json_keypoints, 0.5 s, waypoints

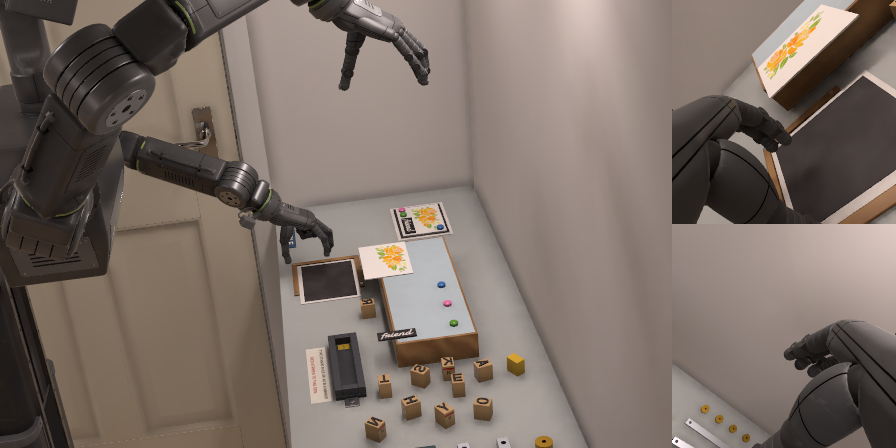R 533 -176 600, 0 0 -100, 100 0 0, 81, tips 13 -10 103, 18 89 104, 3 90 105, -11 90 102, -24 88 86. L 398 382 48, 11 0 -99, -99 -1 -11, 66, tips 13 1 105, 20 -76 105, 6 -80 105, -9 -34 56, -18 -33 50. Base. Camera 424 -1541 1114, 2 89 -46, 99 -8 -11
{"right": {"points": [533.0, -175.8, 720.4, 482.4, -175.8, 600.5, 583.0, -176.0, 600.2], "thumb": [12.5, -10.4, 103.3], "index": [17.8, 89.0, 104.3], "middle": [3.3, 89.6, 105.3], "ring": [-10.6, 89.9, 102.2], "little": [-23.6, 87.8, 85.8]}, "left": {"points": [385.1, 381.6, 167.3, 355.9, 381.3, 43.3, 441.0, 382.1, 52.8], "thumb": [12.8, 0.6, 104.7], "index": [20.0, -75.6, 105.4], "middle": [5.6, -79.6, 105.3], "ring": [-8.5, -33.9, 56.1], "little": [-18.1, -33.1, 50.5]}, "base": [0.0, 0.0, 0.000]}

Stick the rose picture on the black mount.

{"right": {"points": [532.8, -176.1, 720.2, 482.7, -175.8, 600.1, 583.3, -175.9, 600.3]}, "left": {"points": [382.9, 335.9, 169.7, 409.1, 336.6, 50.6, 449.4, 336.9, 67.5], "thumb": [12.7, -20.5, 104.7], "index": [20.1, -52.8, 105.5], "middle": [5.6, -56.3, 105.4], "ring": [-8.5, -34.0, 55.8], "little": [-17.6, -32.4, 51.4]}, "base": [0.5, 0.2, 0.000]}
